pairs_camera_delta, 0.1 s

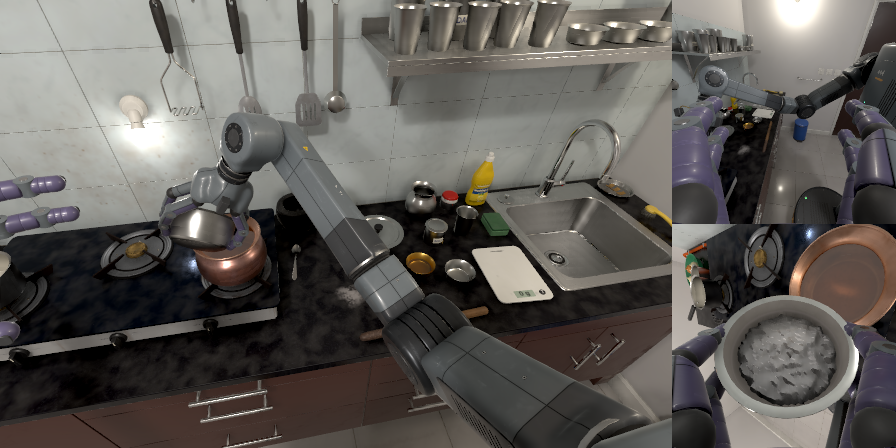R -292 11 714, -56 59 58, 81 26 53, 129, tips 22 -73 175, 22 76 175, -22 68 176, -22 -63 176. L -315 24 337, 96 -10 27, 28 61 -74, 151, tips 22 88 176, 22 -88 176, -22 -88 176, -22 88 176. Camera 825, 0 -75 -66

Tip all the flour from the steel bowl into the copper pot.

R: position x=-8 y=-5 z=+5 rotation rx=-6.8 ry=+3.4 rz=+5.0 grip=-15 thumb thumb_x=+0 thumb_y=+29 thumb_z=+2 index index_x=+0 index_y=-41 index_z=+3 middle middle_x=+0 middle_y=-45 middle_z=-4 ring ring_x=+0 ring_y=+42 ring_z=-5 | L: position x=+0 y=+0 z=-1 rotation rx=+0.1 ry=+0.0 rz=+0.0
